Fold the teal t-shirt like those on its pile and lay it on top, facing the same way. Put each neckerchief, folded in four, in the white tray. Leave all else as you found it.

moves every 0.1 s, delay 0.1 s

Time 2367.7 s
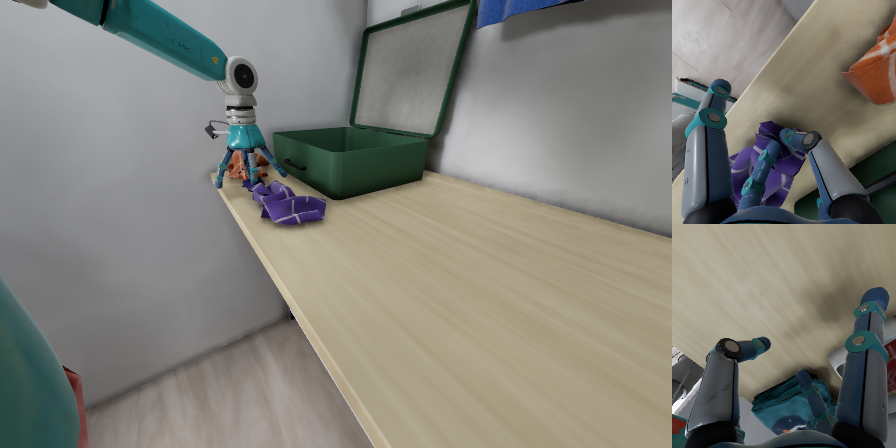C528 R601508272500600499564499423044t500471623i593500611m500529623r406500610e617440202 L451543392500600500450500587000t500503623i575500622m500490622r419500620e412462338 E540528

L500483498
L500484498
L500488498
L500491499
hold
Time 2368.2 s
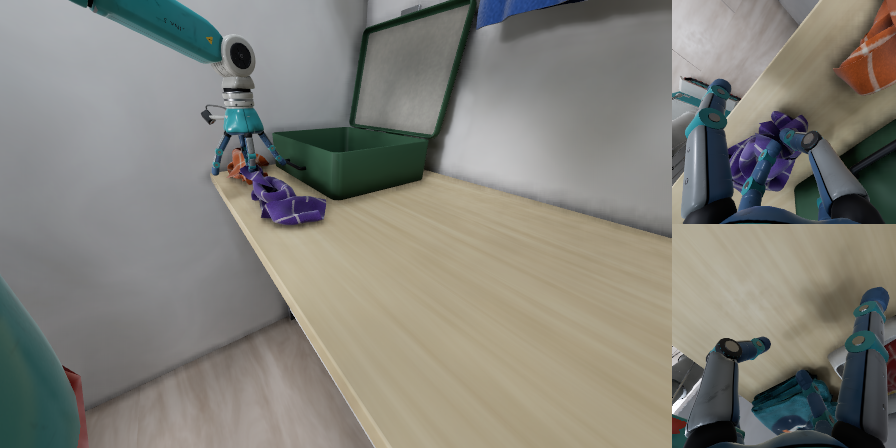C528 R601508272500600499564500423044t500471623i593500611m500529623r406500610e617440202 L451536391500600500450500587000t500503623i575500622m500490622r419500620e410459336 E540528

L500497499
hold
hold
L499499500
hold
hold
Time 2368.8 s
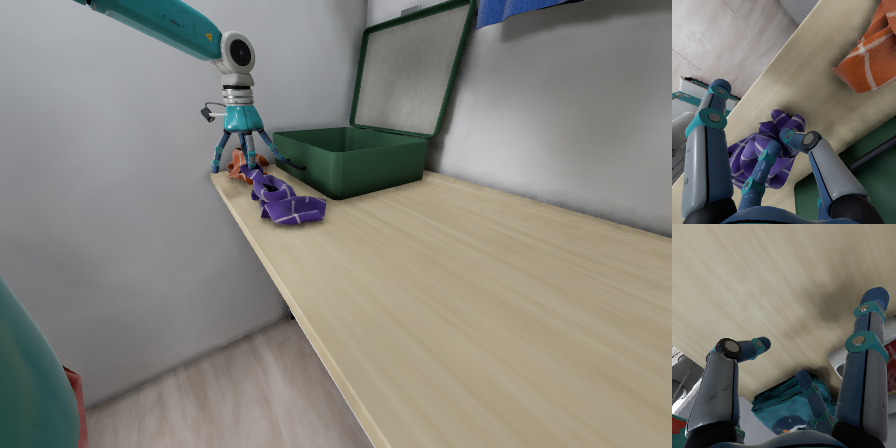C528 R600508272500600499564500423044t500471623i593500611m500529623r406500610e617440202 L451535391500600500450500587000t500503623i575500622m500490622r419500620e410458336 E540528

hold
hold
hold
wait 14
L501492498501501500500
R500498498500499500500 L503485497501502500500
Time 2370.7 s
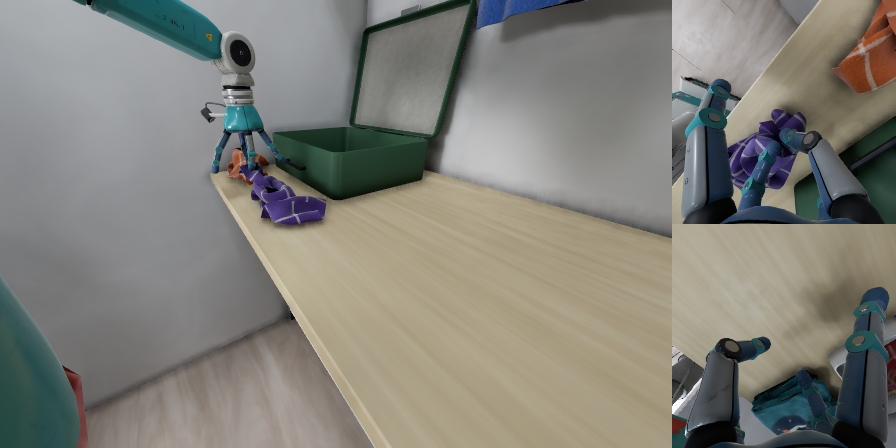C528 R600508272500600499564500423044t500471623i593500611m500529623r406500610e617440202 L451535391500600500450500587000t500503623i575500622m500490622r419500620e410458336 E540528

R500498496500498500500 L505478496502503500500
R500499496500498500500 L507473495502504499500
R500499496501497500500 L508468494502504499500
R501498496501496500500 L510465493502505499500
R501498495500497500500 L511465491502505499500
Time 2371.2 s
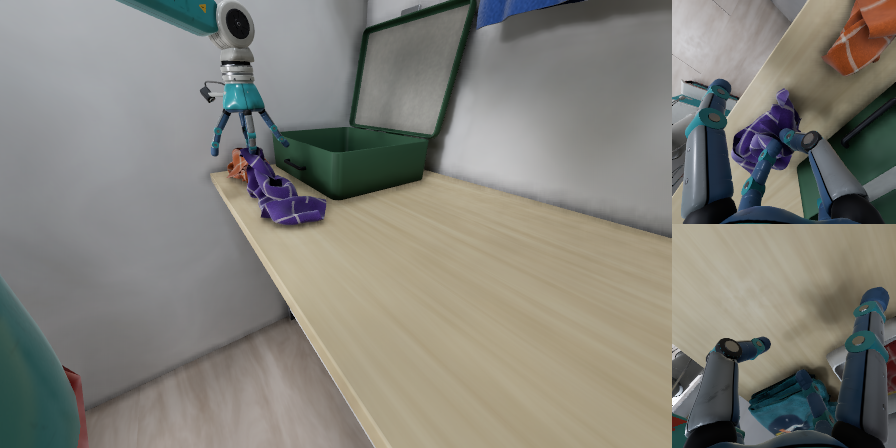C528 R601508270500600500567500426044t500471623i593500611m500529623r406500610e617440201 L455523389501600503456498590000t500503623i575500622m500490622r419500620e407454334 E540528

R501499495500497500500 L513467491502505500500
R501499495500497500500 L513468491502505500500
R501499496500497500500 L514468490503505499500
R500499496500496500500 L514469489503506499500e500489496
R500499495500496500500 L515470488504507498500
